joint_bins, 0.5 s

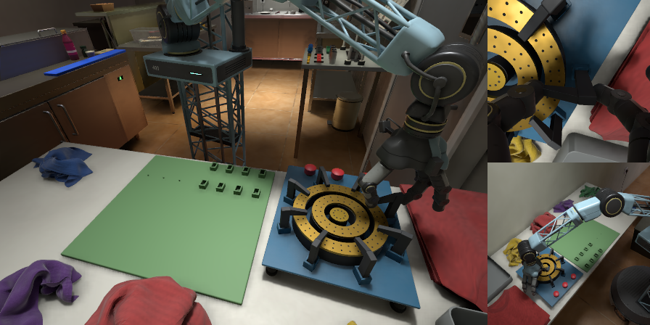R joints -60 67 19 50 -18 64 -47, 398 844 133, -1 1 -100, -54 84 2, 54, tips 0 -40 176, 30 96 176, 0 37 178, -30 95 176. Torso joints 575. Camera 889 744 533, -70 -39 -60, -47 88 -3

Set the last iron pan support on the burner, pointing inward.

128 131 128 128 128 125 128 66 128 128 128 128 128 128 128 128 128 128 128 128 128
